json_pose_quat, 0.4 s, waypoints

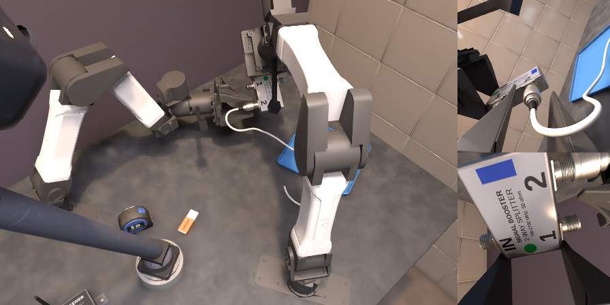R 466 -105 199, 60 32 -73, -48 88 -1, 59. L 387 -88 154, 35 -94 8, -20 -16 -97, 42. Camera -240 -221 783, 60 17 -78, 28 -96 0
{"right": {"position": [0.466, -0.105, 0.199], "rotation": [0.355, -0.235, 0.901, 0.085], "gripper": 0.059}, "left": {"position": [0.387, -0.088, 0.154], "rotation": [0.040, -0.200, 0.648, -0.734], "gripper": 0.042}}

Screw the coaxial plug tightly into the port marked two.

{"right": {"rotation": [0.355, -0.236, 0.901, 0.085], "gripper": 0.049}, "left": {"position": [0.387, -0.088, 0.155], "rotation": [0.048, -0.195, 0.651, -0.732], "gripper": 0.009}}
